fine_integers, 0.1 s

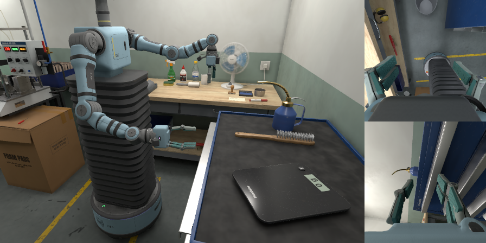R 550 -346 942, 99 13 2, 5 -18 -98, 56. L 552 212 1034, 0 0 -100, 0 -100 0, 120. Camera 689 -1040 1339, -22 88 -42, 97 24 -1
55022,-34624,94199,-13725,9935,-12608,5562,55212,21177,103415,-31402,6,-8,11998

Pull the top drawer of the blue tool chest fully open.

56131,-34125,92274,-12623,11315,-12367,5564,55189,21195,103423,-31412,6,0,12000
